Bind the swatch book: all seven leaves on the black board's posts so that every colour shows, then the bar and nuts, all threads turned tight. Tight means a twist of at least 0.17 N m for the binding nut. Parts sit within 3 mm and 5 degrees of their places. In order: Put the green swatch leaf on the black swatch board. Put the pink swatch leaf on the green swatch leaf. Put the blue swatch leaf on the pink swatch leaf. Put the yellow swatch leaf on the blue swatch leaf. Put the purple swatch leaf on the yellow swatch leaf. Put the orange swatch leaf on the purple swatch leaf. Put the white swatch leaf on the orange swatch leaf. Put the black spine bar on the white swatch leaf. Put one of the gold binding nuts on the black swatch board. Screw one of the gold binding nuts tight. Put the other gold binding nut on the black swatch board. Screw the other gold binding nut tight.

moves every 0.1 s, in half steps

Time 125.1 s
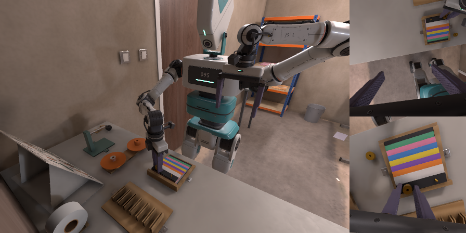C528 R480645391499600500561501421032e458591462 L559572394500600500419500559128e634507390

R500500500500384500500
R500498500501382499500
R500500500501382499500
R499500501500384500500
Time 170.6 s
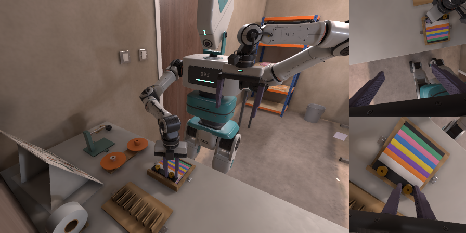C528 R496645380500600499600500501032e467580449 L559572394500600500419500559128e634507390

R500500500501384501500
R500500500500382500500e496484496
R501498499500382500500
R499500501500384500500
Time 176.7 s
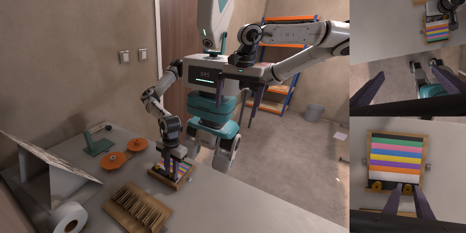C528 R496645380500600500586500449032e467581450 L559572394500600500419500559128e634507390

R500500500500384500500
R500500500500384500500
R500500500501384501500
R500500500501384501500e496480496
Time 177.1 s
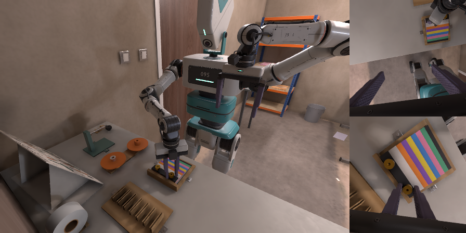C528 R496645380500600500594500533032e466578449 L559572394500600500419500559128e634507390

R501500499500382500500
R500500500500382500500
R500500500500384500500
R500498500500384500500
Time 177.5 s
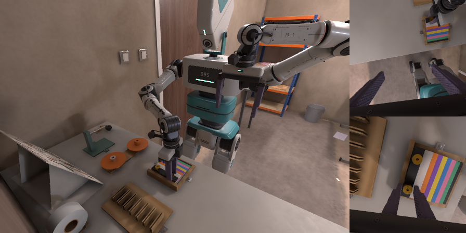C528 R496645380500600500534500594032e466575449 L559572394500600500419500559128e634507390

R500500500500382500500
R500500500500382500500e496486499
R500500500500384500500
R499500499500384500500
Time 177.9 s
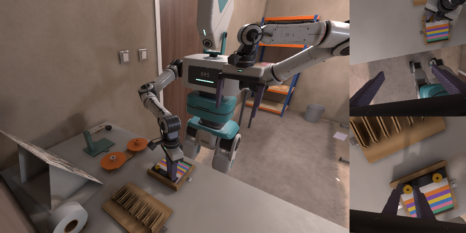C528 R496645380500600500449500586032e465573448 L559572394500600500419500559128e634507390

R500500500500382500500
R500500500500386500500e497490500
R500500500500400500500
R500500500500420500468
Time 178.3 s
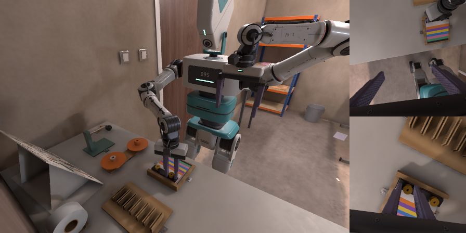C528 R496645380500600500402500520032e465571448 L559572394500600500419500559128e634507390

R500500500500454500500
hold
hold
hold
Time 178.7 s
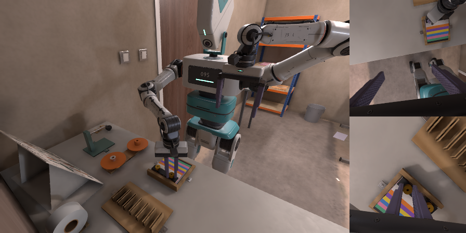C528 R496645380500600500400500500024e465571448 L559572394500600500419500559128e634507390

hold
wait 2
R500500500500530500500
R500500500500562500500
R500500500500586500500e499500501
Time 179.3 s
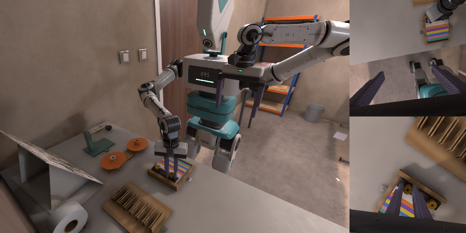C528 R496645380500600500403500522024e465572448 L559572394500600500419500559128e634507390

R500500500500596500500
R500500500500576500500
R500500500500550500500
R500500500500538500500
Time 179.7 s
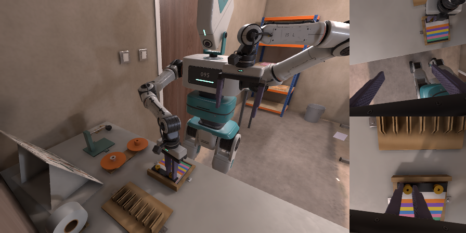C528 R496645380500600500429500571024e465573448 L559572394500600500419500559128e634507390

R500500500500536500500
R500500500500536500500
R500500500500536500500
R500500500500536500500
